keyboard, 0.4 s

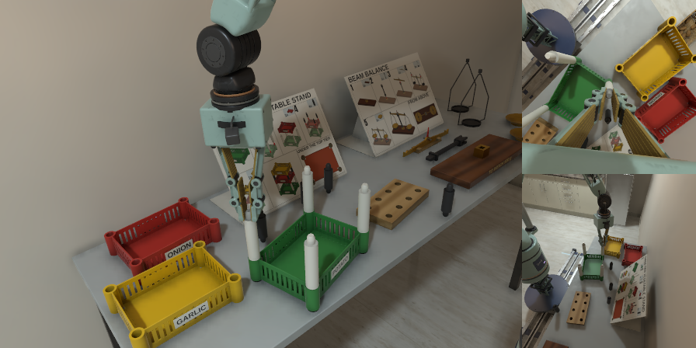R -68 484 731, 0 100 0, -98 0 22, 14. Base. Camera 683, -4 48 88, 100 9 0

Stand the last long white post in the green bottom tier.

> z40
